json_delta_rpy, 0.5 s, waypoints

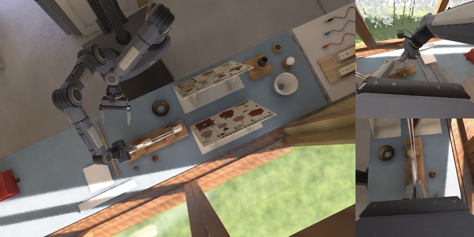R 548 -289 199, 9 53 -84, 99 -16 0, 5. L 418 -270 373, 64 -51 -58, -58 -81 8, 110. Base. Camera 704 -101 1520, -12 7 -99, 56 83 0

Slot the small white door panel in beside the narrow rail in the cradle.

{"right": {"position": {"x": -0.5, "y": 0.1, "z": -0.3}, "grip": 0.28}, "left": {"position": {"x": 0.4, "y": 0.1, "z": 0.2}, "rotation": {"roll": 0.1, "pitch": 0.1, "yaw": 0.0}, "grip": 0.43}}
